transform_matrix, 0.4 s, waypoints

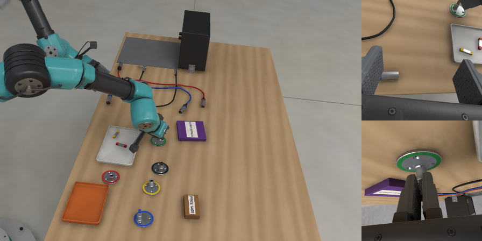R 807 -76 42, 34 46 -82, -80 59 0, 7. L 604 141 135, 80 -32 -51, -34 -94 5, 94. Camera 637 -1131 949, 18 77 -62, 98 -16 9
right matrix: -0.489 -0.804 0.338 0.807 -0.658 0.595 0.462 -0.076 -0.572 0.003 -0.820 0.042; gripper: 0.007
left matrix: 0.491 -0.338 0.803 0.604 -0.132 -0.940 -0.315 0.141 0.861 0.049 -0.506 0.135; gripper: 0.094

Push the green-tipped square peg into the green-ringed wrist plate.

right matrix: -0.500 -0.799 0.335 0.807 -0.655 0.602 0.456 -0.076 -0.566 0.008 -0.824 0.030; gripper: 0.000
